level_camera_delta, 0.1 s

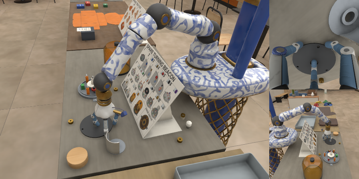R -104 707 649, 0 100 0, -79 0 -61, 70, tips 0 -44 147, 37 21 146, -37 21 146. Base. Camera 722, 2 60 80, 100 -4 0

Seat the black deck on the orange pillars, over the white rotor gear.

R500500500500500500500t500500500i500500500m500500500 B500500500
